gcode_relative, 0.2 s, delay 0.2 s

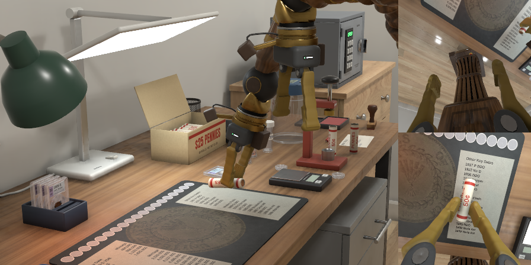R 455 -289 65, 23 -17 -96, -76 -64 -7, 19. L 427 -52 244, 0 0 -100, 0 -100 0, 100. Camera 898 938 496, -28 -93 -25, -95 30 -2

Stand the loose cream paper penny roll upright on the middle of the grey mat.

T1 G91 G1 X5.7 Y3.0 Z5.3 A5.8 B1.8 C-2.9 S9.3
